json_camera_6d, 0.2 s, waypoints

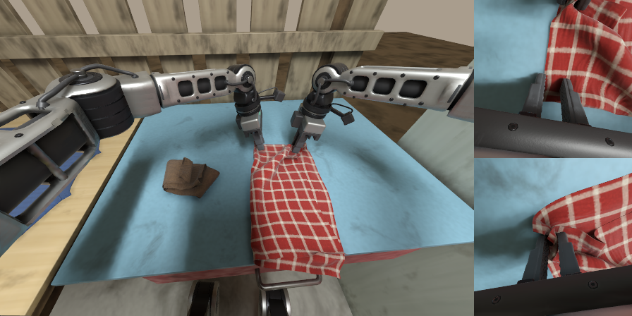R 187 -35 520, -12 70 70, -12 69 -71, 15. L 77 -47 528, 34 70 63, -12 70 -71, 22. Base. Head 3 46. Camera 505, 0 -70 -72
{"right": {"position": [0.187, -0.035, 0.520], "rotation": [0.985, 0.173, 0.001, -0.121, 0.693, -0.711], "gripper": 0.015}, "left": {"position": [0.077, -0.047, 0.528], "rotation": [0.933, -0.163, -0.319, -0.120, 0.696, -0.707], "gripper": 0.022}, "base": [0.000, 0.000, 0.000], "head": [0.053, 0.801]}

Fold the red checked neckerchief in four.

{"right": {"position": [0.186, -0.025, 0.513], "rotation": [0.986, 0.169, 0.004, -0.116, 0.692, -0.713], "gripper": 0.005}, "left": {"position": [0.075, -0.036, 0.522], "rotation": [0.934, -0.172, -0.313, -0.113, 0.688, -0.717], "gripper": 0.006}, "base": [0.000, 0.000, 0.000], "head": [0.045, 0.802]}
